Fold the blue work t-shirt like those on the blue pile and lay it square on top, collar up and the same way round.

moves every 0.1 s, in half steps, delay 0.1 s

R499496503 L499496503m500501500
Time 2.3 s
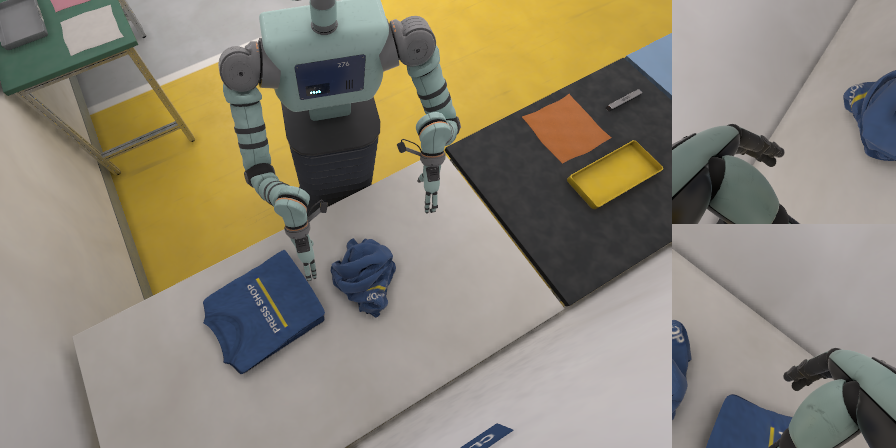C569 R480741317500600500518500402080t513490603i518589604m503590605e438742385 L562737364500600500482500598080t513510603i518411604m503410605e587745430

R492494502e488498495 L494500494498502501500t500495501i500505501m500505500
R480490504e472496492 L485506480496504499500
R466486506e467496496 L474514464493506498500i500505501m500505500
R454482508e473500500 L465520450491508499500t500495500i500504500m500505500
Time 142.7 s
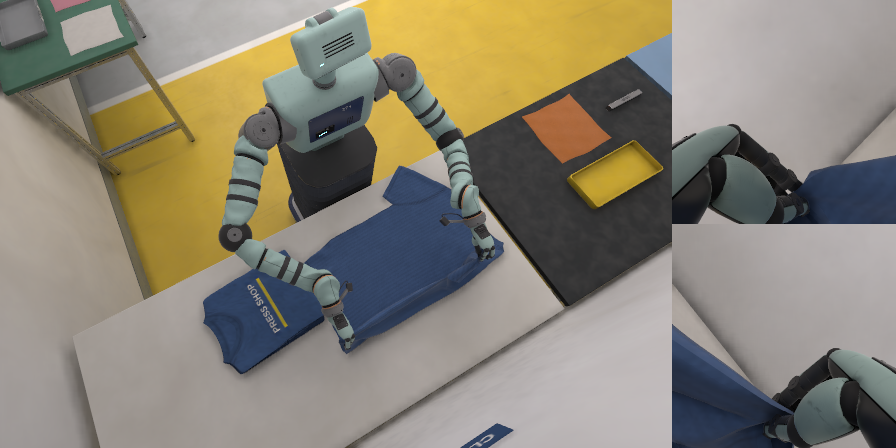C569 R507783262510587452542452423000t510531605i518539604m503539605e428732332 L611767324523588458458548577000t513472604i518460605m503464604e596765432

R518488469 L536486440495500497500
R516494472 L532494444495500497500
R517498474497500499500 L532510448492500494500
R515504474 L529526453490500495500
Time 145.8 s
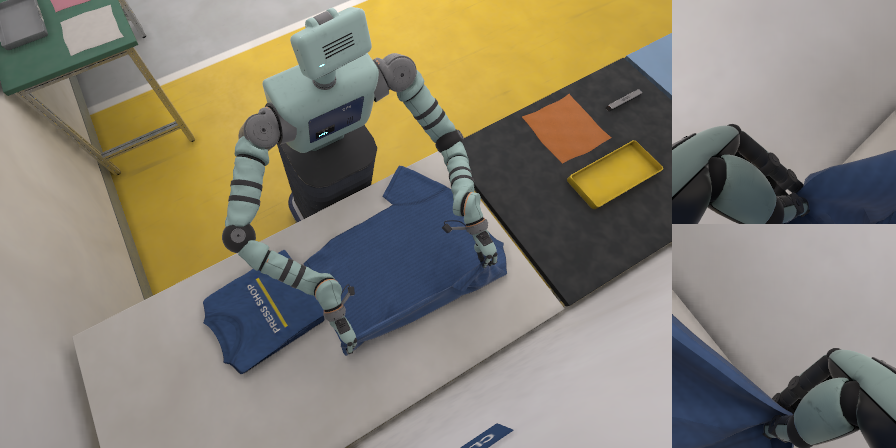C569 R508783261511587452542452423000t510531605i518539604m503539605e429733332 L612772323524587457458549576000t513472604i518460605m503464604e595765432

R482518531 L473532553e496528545
R484518528 L473536548
R487518525497500499500 L475540546500500500500
R488522523497500497500e492516507 L478544545497500499500
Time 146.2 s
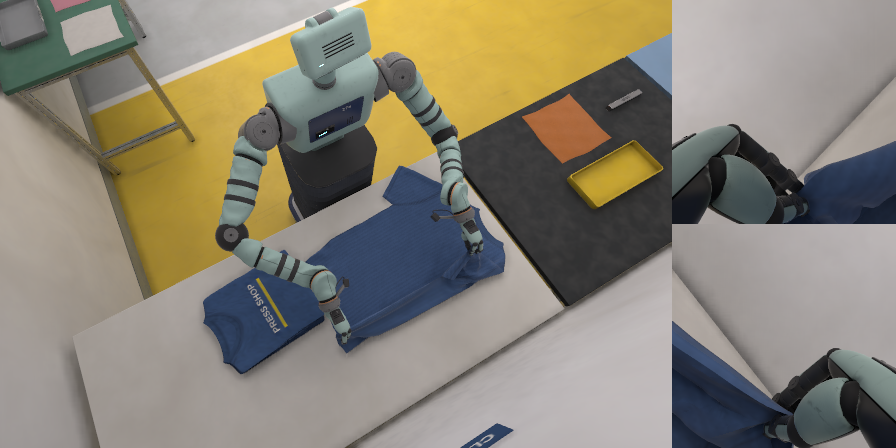C569 R504787268511587452542452423000t510531605i518539604m503539605e424735334 L606779334523588458458548577000t513472604i518460605m503464604e593772442

R490526522497500497500e495516506 L480548542
R490526520 L479548538497500499500
R489530518 L481548533
R492528515 L484544528
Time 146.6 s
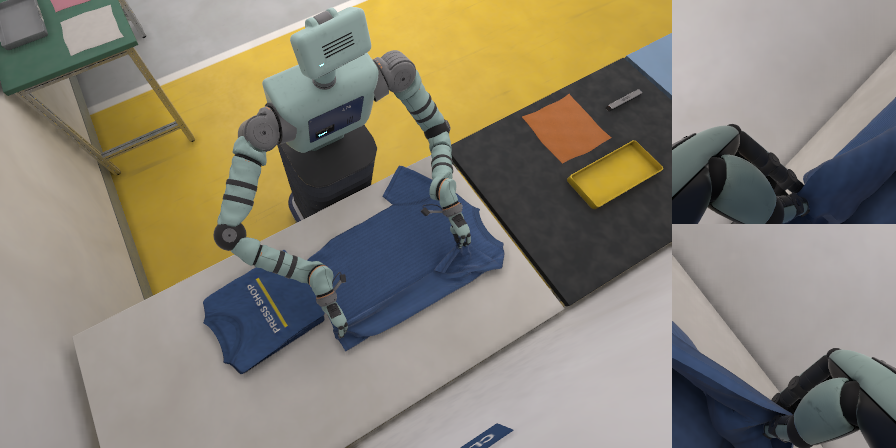C569 R502794272512586450541450424000t510531605i518539604m503539605e421739335 L602790343524587456458550576000t513472604i518460605m503464604e589779453

R495526512 L488536523
R496518508 L490526516
R497508505 L494514508
R499500503
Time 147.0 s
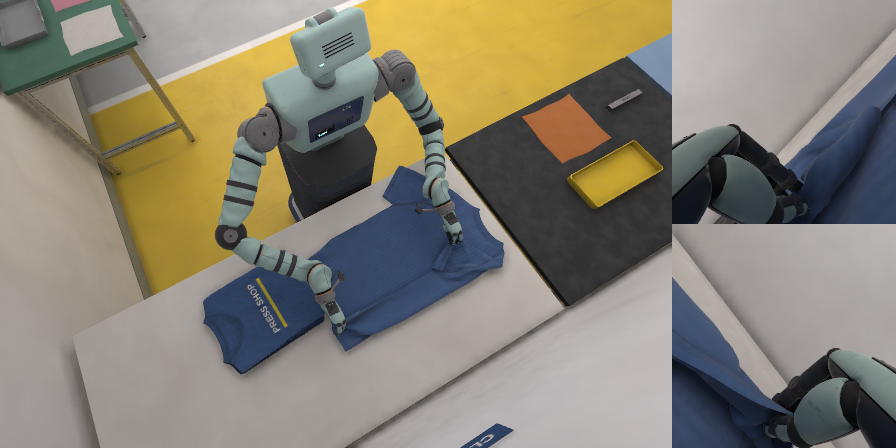C569 R500800275512586450541450424000t510531605i518539604m503539605e421743337 L599798348524586456458550576000t513472604i518460605m503464604e585782459

hold
L501496502
hold
Rt507533483i496481489 Lt503471487
Rt505522490i498490495m501498498 Lt502480492i498511494m501500498
Rt503500498i500510501m500513500 Lt500499499i500491500m500483502
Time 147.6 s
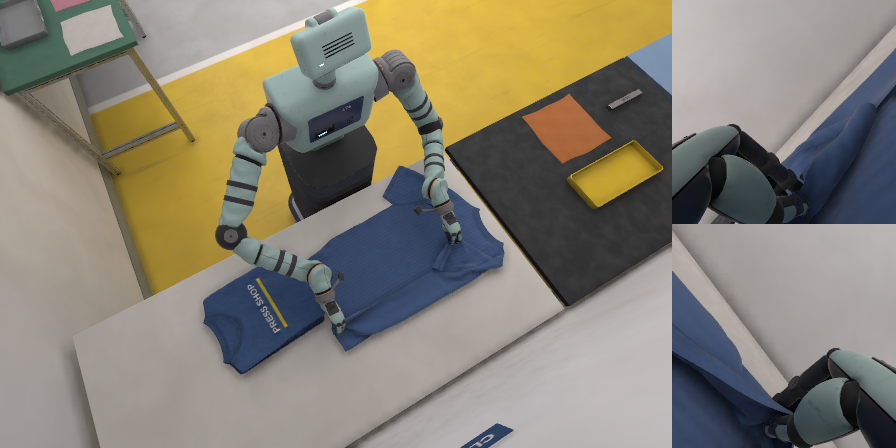C569 R500800275512586450541450424000t510531605i518539604m503539605e421743337 L599799348524587456458550576000t513472604i518460605m503464604e585782459

Rt503485500i500520502m500523501 Lt499513501i501476502m500476501
Rt503481500i501525501m500520500 Lt499516501i500478501m500474501
Rt502482500i499520499m500514500 Li499481500m500485500
Rt500492500i499510499m500507500 Lt500506500i499492499
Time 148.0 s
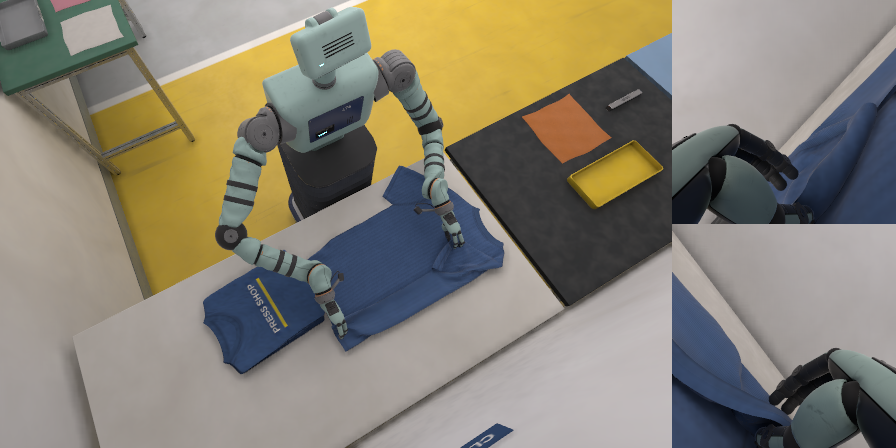C569 R500800275512586450541450424028t513518605i519559606m503560605e421743337 L599799348524587456458550576031t512483605i519440606m503438606e585782459

Li499497500
hold
hold
Ri500499500
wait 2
R495486510 L495486510
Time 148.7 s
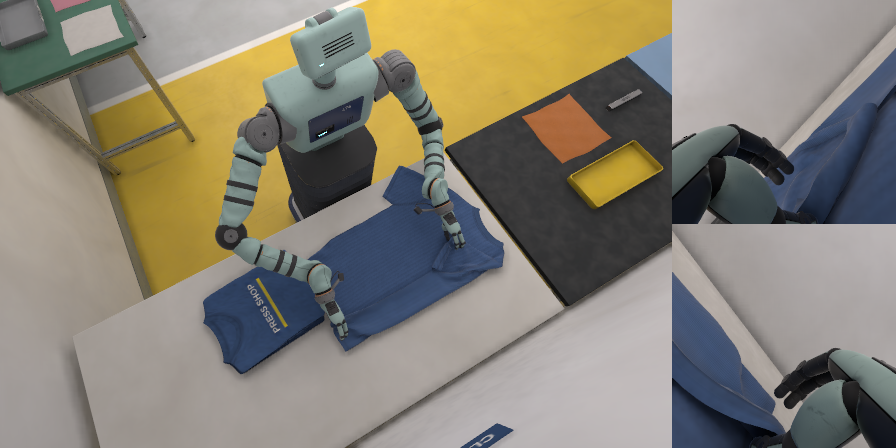C569 R500800275512586450541450424038t513514605i518565605m503565606e421743337 L599799348524587456458550576038t512486605i518435606m503435606e585782459

R489474518 L491474518
R484462528 L487462525e509494514
R482452535503500501500 L481454533503500501500
R482444535512500505500 L479446538510500505500
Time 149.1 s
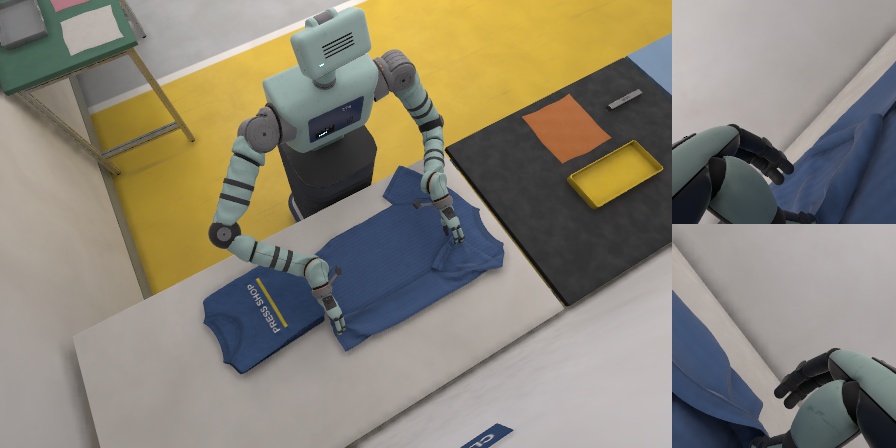C569 R498794279512586450541450424038t513514605i518564605m503565606e417741337 L596793352524587456458550576038t512486605i518435606m503435606e586782461

R483442533519498507500e477440493 L475442541516500510500
R483440533523498507500e479432494 L474442544520500510500
R483442533525498507500e480436498 L475444546520500510500
R486448534525498507500 L471450549520500510500
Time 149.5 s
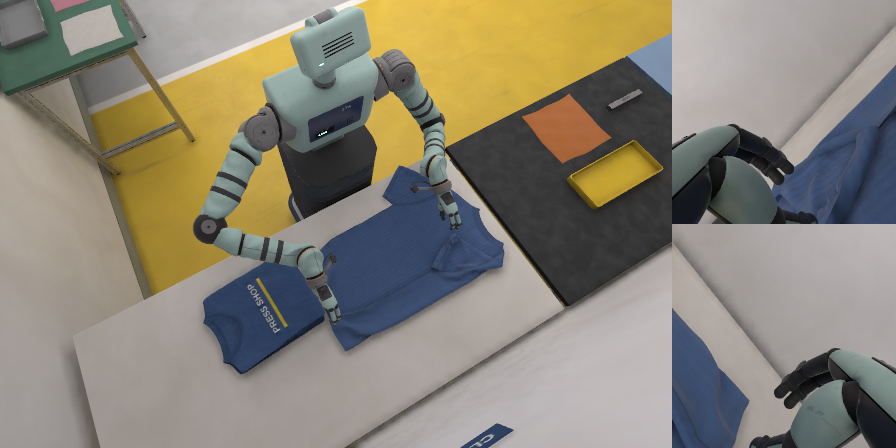C569 R494782287508592463544463418038t513514605i518564605m503565606e410729337 L591781362518593467456538581038t512486605i518435606m503435606e587781462

R486456536523498507500 L470462551521502512500
R486462536525498507500 L468472552523504514500e493502479
R487468538528498508500 L467478555527508512500
R489474539527500506500 L469484554527508512500
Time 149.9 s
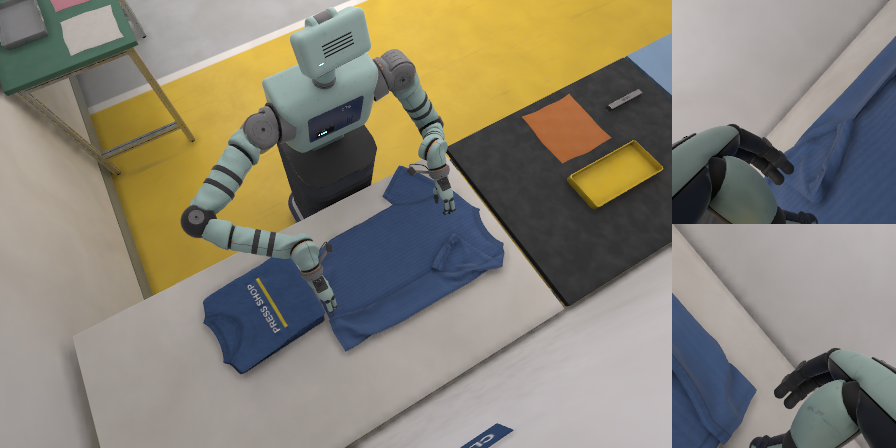C569 R491775294505597478547478414038t513514605i518564605m503565606e407718338 L585775372510597480455523586038t512486605i518435606m503435606e586782459

R491480537525500505500 L470490551523508512500
R493486530520498504500 L474492544518506509500
R494490521514500504500 L481496533515504508500e523486499
R495494512508500504500 L489498518e525484500
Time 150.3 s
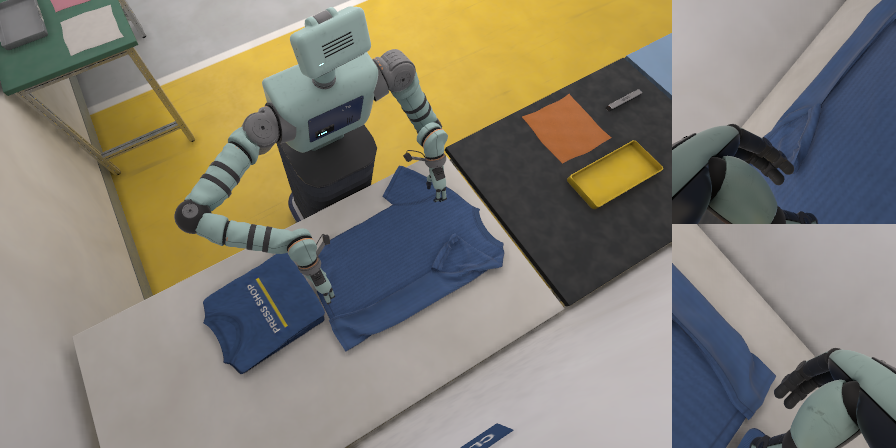C569 R489771302501600497548497412038t513514605i518564605m503565606e405712338 L578773384501600497459503591038t512486605i518435606m503435606e584782456

hold
R501496502
hold
B499500500
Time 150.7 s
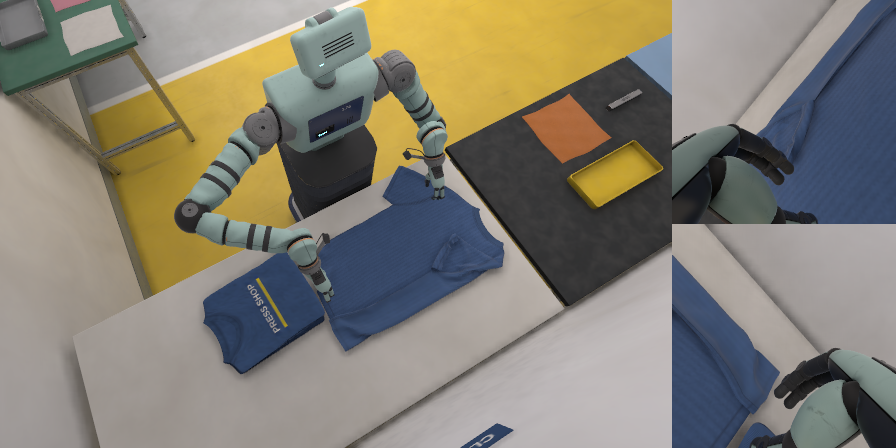C569 R489770303500600500548500412038t513514605i518564605m503565606e405711338 L577773386500600499460501592038t512486605i518435606m503435606e587781457

B491500500
B477500500
B463500500
B452500500
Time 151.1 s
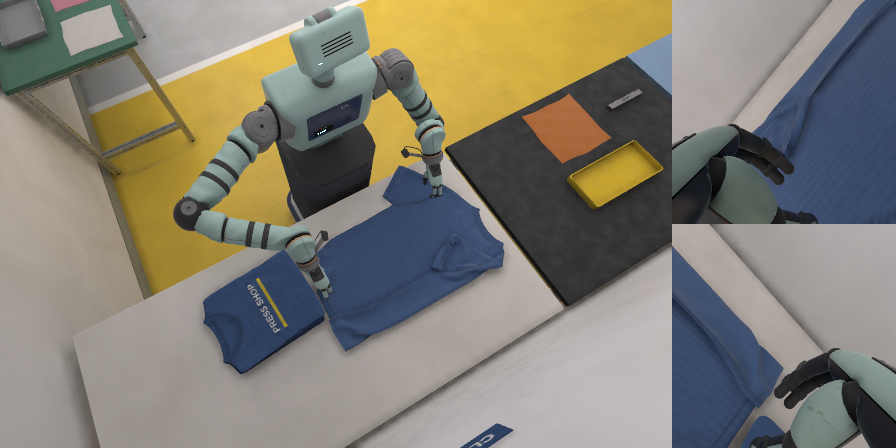C569 R486771307499600500548501412038t513514605i518564605m503565606e403711343 L575774390500600500460500591038t512486605i518435606m503435606e585781461

B447500500
B449500500
B457500500
B469500500
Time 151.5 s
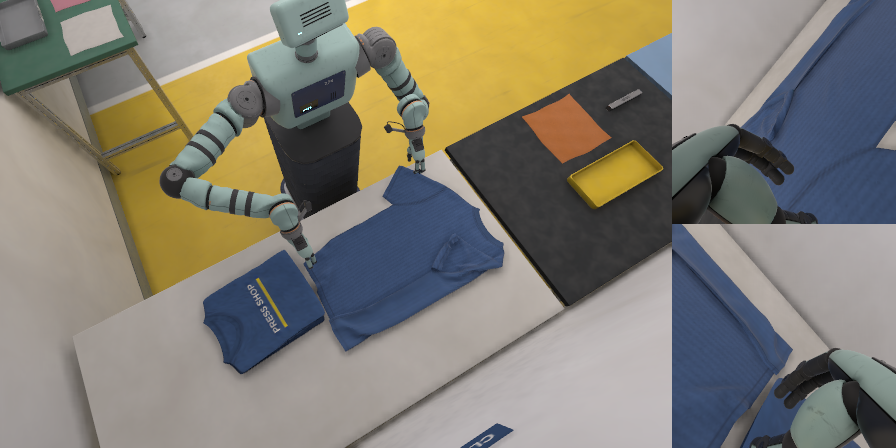C569 R474769330500600499548499412038t513514605i518564605m503565606e392711362 L563772413501600499460501592038t512486605i518435606m503435606e575781480

B484500500
hold
hold
hold
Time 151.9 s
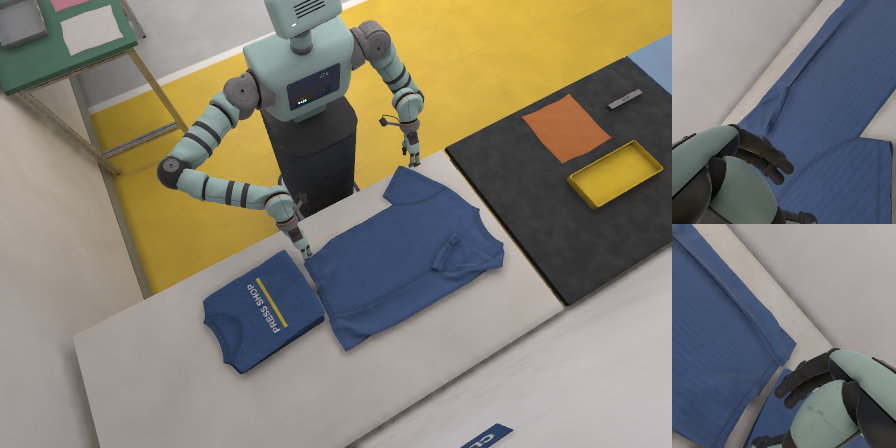C569 R472770334500600499548500412038t513514605i518564605m503565606e389711369 L560773417500600499460501591038t512486605i518435606m503435606e570781487

hold
hold
hold
hold
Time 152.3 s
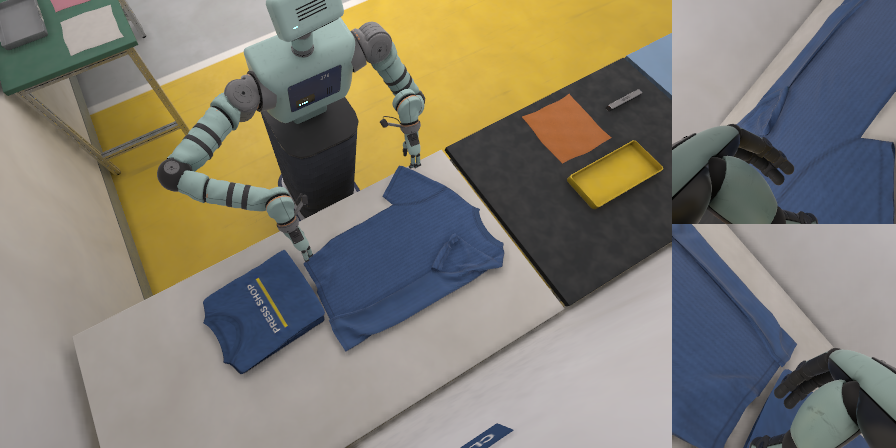C569 R472770334500600499548500412038t513514605i518564605m503565606e388711369 L560773417500600499460501591038t512486605i518435606m503435606e571781487

R502500499 L502498499
hold
hold
R501502502 L500502506
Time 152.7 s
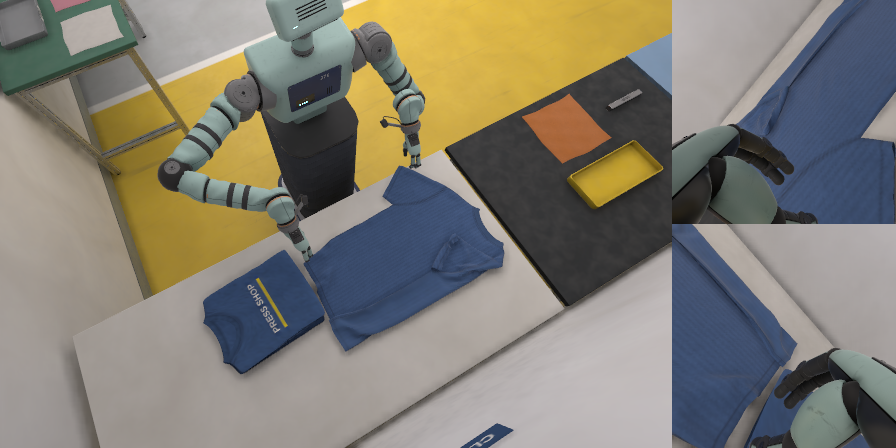C569 R472771334500600500548500412038t513514605i518564605m503565606e389711369 L561773416500600500460500591038t512486605i518435606m503435606e571781487

R504514499 L501512508500498500500
R506530494 L503524510
R509542489 L506538511499496498500
R511548488 L507544510497494499500
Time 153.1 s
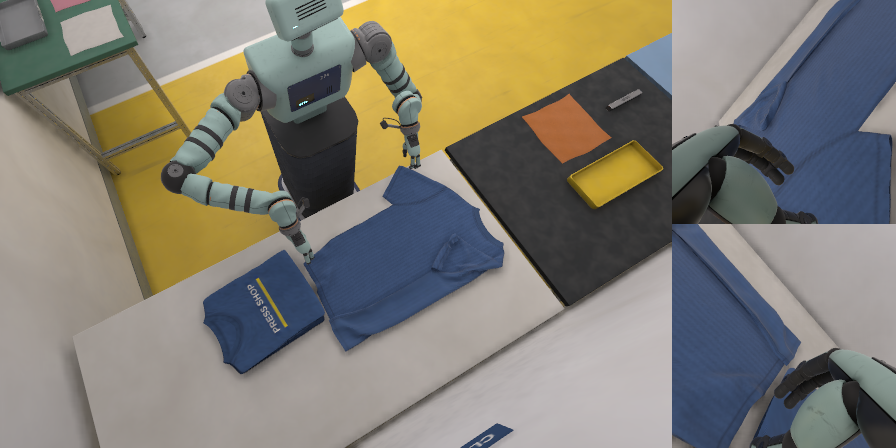C569 R473776332500600500548500412038t513514605i518564605m503565606e390714368 L561777418500600500458500591038t512486605i518435606m503435606e568782490

R510550491497500499500 L506546511
R508552493 L506546511500496500500
R506552494 L503548510500496500500
R505552494 L502550508500496500500
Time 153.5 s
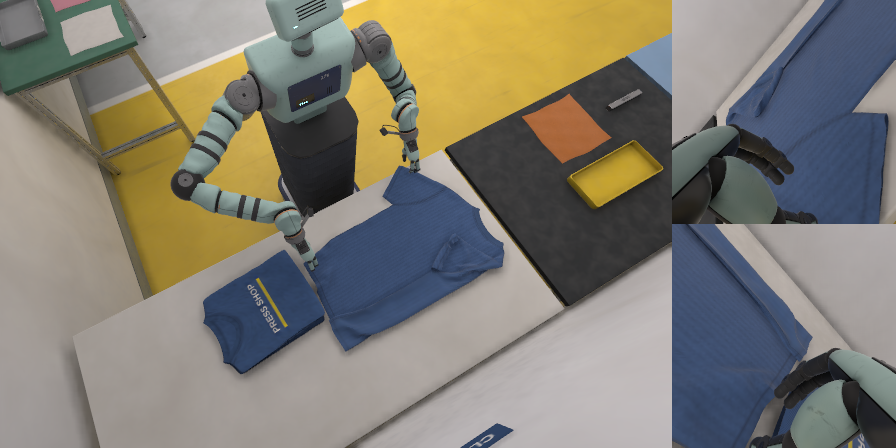C569 R475788330500600499548499412038t513514605i518564605m503565606e393721367 L563788419501600499455501589038t512486605i518435606m503435606e564785500

R503552497499500498500 L502550506498496501500
R502552499 L501550504497496499500
R501550502 L499548504
R499542503 L499540503500498500500
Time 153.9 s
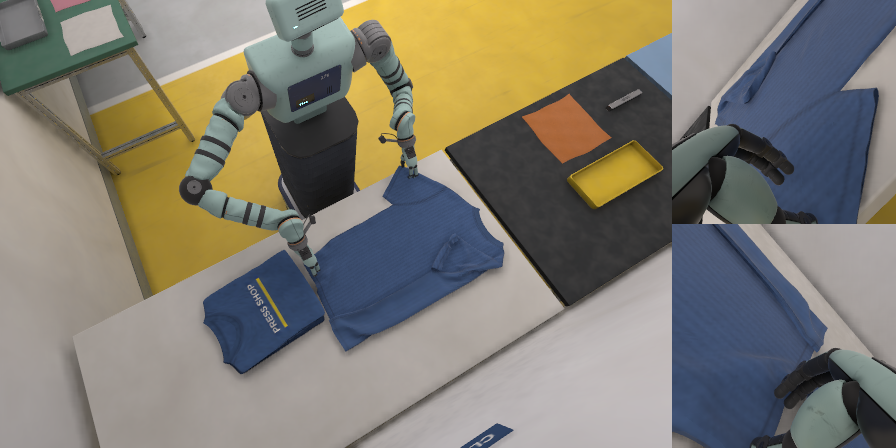C569 R476798329501600499548499412038t513514605i518564605m503565606e396729366 L563799420501600498453502588038t512486605i518435606m503435606e561786509

R499528503 L499530503
R499514503 L501516502
R499504503 L501506502
hold
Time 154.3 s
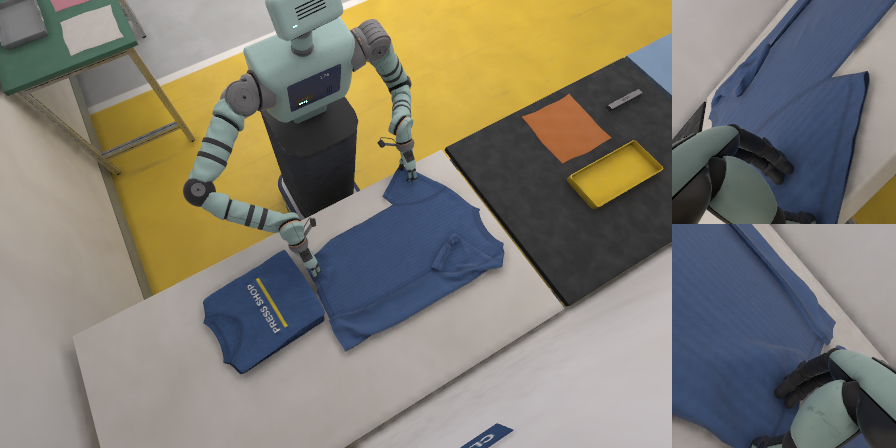C569 R476805329501600499548498412038t513514605i518564605m503565605e397733367 L563805420501600498452502588038t513486604i518435606m503435605e560785511

Li500500499
Rt500501500m501499500 Lt500499500i500503499m500502500
Rt500505500i500496500m500495500 Lt500495500i500506500m500505500
Li500504500m500505500
Ri500496500m500495500 Li500504500m500505500
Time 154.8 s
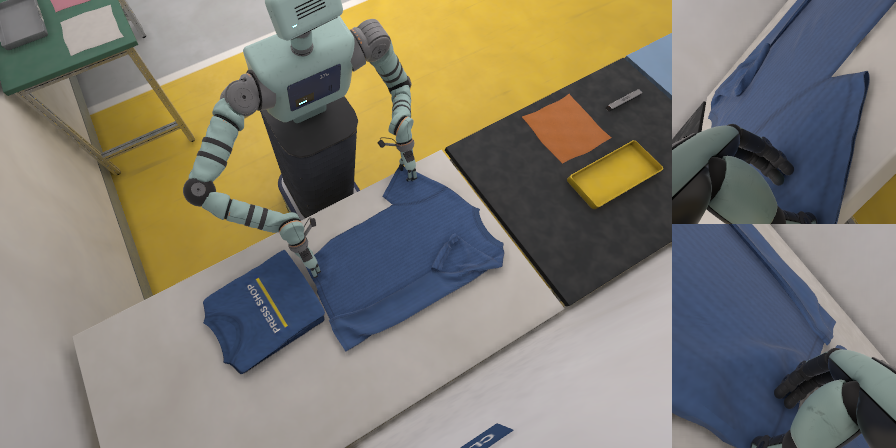C569 R476805329501600499548499412036t513515605i518564605m503564605e397733367 L563805420501600499452502588036t513486604i518437605m503437605e560786511

Rt500505500i500496500m500495500 Lt500495500i500505500m500505500
Ri500496500m500495500 Lm500505500
Rt500505500i500496500m500495500 Lt500495500i500505500m500505500
Rt500505500i500496500m500495500 Lt500494500i500506500m500505500
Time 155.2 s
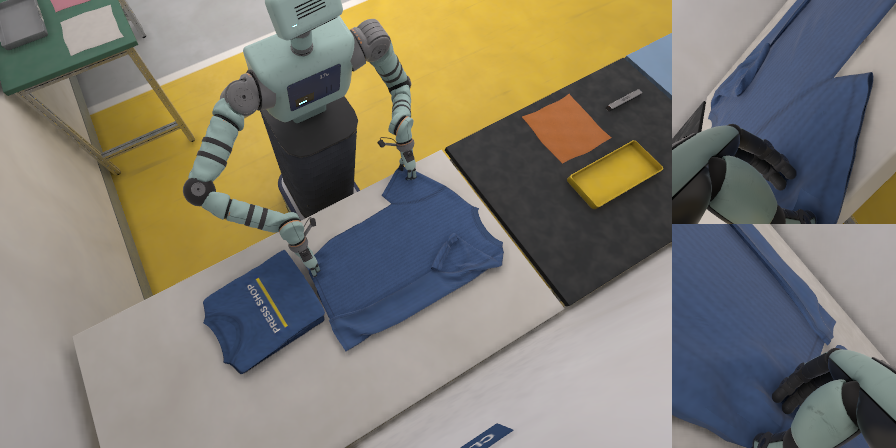C569 R476805329501600499548499412029t512517605i518559605m503558605e397733367 L563805420501600499452502588030t513484605i518441605m503442605e560786511

Rt500506500i500496500m500495500 Lt500499500m500505500
Rt501506500i500496500m500495500 Li500506500m500505500
Rt501506499i500496500m500495500 Li500506500m500505500
Rt501506499i500496500m500495500 Li500506500m500505500
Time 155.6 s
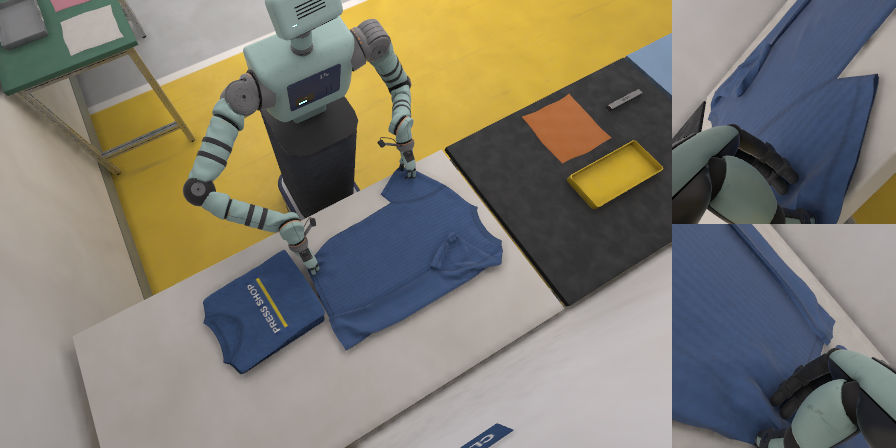C569 R476805329501600499548499412019t512522605i518554605m503552605e397733367 L563805420501600499452502588023t513484605i518448606m503448605e560786511

Rt501506500i500496500m500495500 Li500506500m500505500
Rt500504500i500496500m500495500 Li500507500m500505500
Rt500504500i500495500m500495500 Li500507499m500505500
Rt500506500i500495500m500495500 Li500507499m500506500
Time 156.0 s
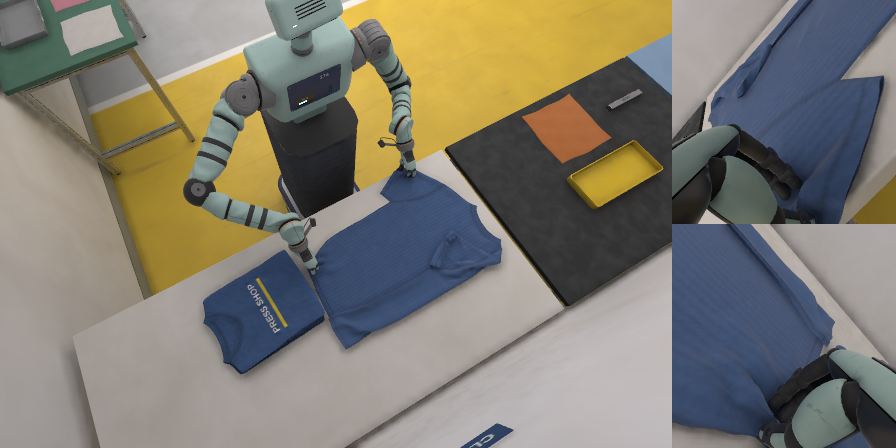C569 R476805329501600499548499412009t512526605i518550605m503547605e397733367 L563805420501600498452502588018t512484605i518454606m503453605e560786511

Ri500495500m500495500 Li500506498m500505500
Ri500494500m500495500 Lm500505500
Rt500501499i500494499m500499499 Lt501488498i499505498m500502499
Ri500494498 Lt502475494i498510495m501506497
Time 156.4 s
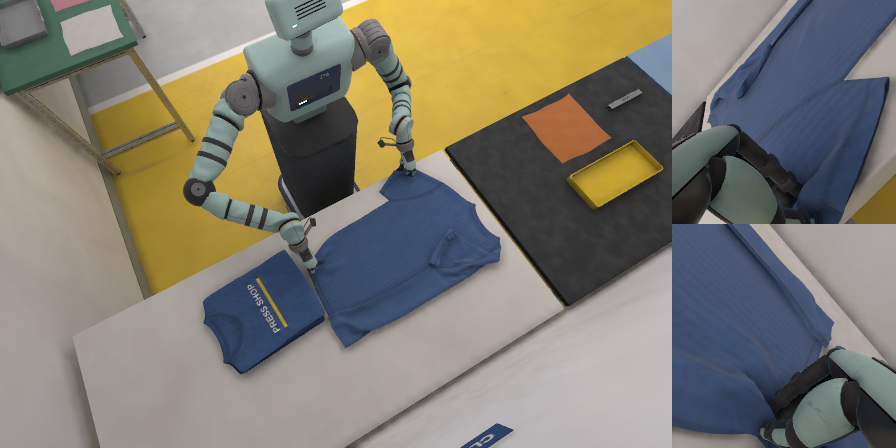C569 R476805329501600499548498412004t512528605i518545606m503543606e397733367 L563805420501600499452502588010t513484605i518463604m503460605e560786511

Rt501512497i499494498m501496498 Lt503465488i497516491m501509495
Rt503523492i498488495m501492497 L500504500t503469488i497515491m501509495
Rt504533485i498482490m501488494 Lt503469487
R500506500t505534484i499480489 Lm501507496
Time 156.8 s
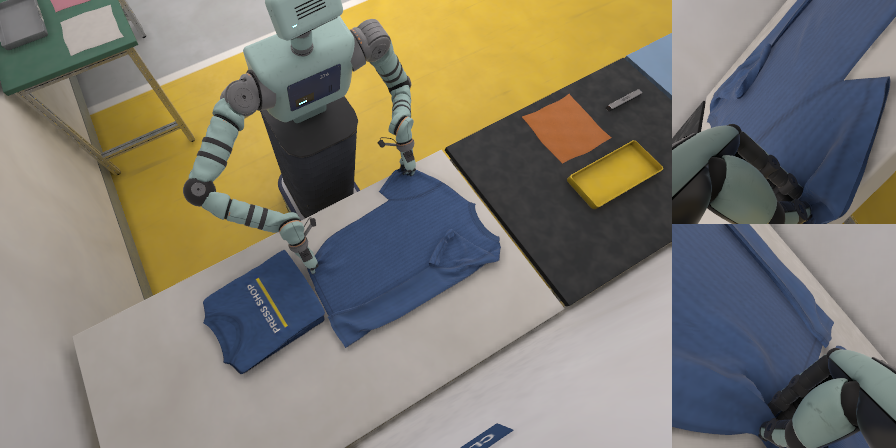C569 R476805329501600499548498412002t512528605i517543606m503543606e397733367 L563805421501600499452501588000t513476604i517466603m504465603e560786511

Rm501488493 Lt503469486
Rt505533483
Lt503469486m501507496
Rt505533483
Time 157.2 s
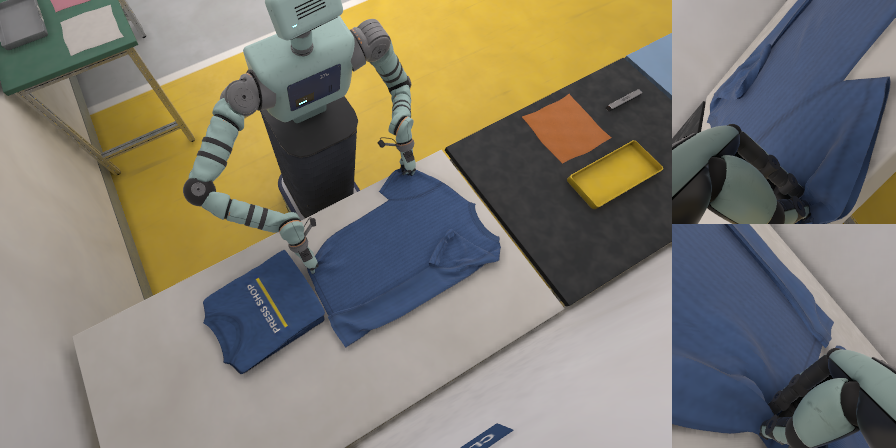C569 R476805329501600499548498412001t512529605i517543605m503543606e397733367 L563805420501600499452502588000t513475604i517465603m504465603e560786511

hold
R497500503i498479489 L499496503502502499500t503469487
R494490508503500501500e497486499 L497488503504504501500
R490478516505500503500e493476498 L495476506506504505500
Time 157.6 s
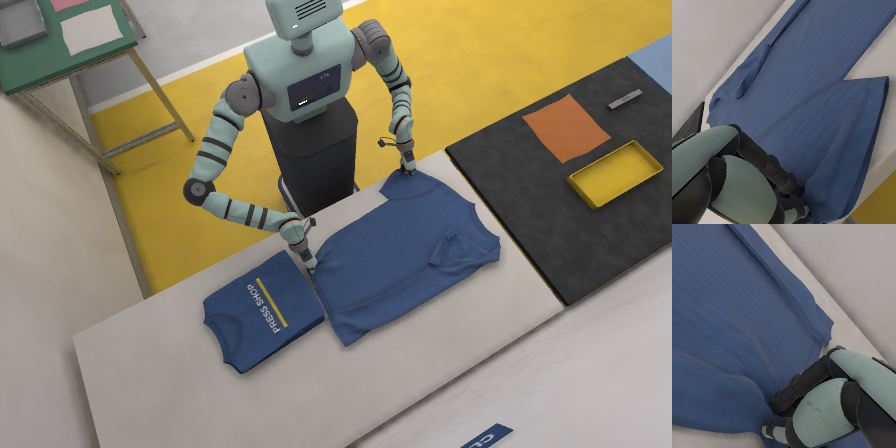C569 R475805329501600499548499412001t512529605i518543606m502543606e397733367 L563805421501600500453500588000t513475604i518465603m504465603e560786511

R485468526506500505500 L493464513508506506500
R482472531506500505500 L491470518510508505500t503470486
R481482533505500503500 L490482520512508505500
R480492536505500503500 L490490520512508505500t503470486
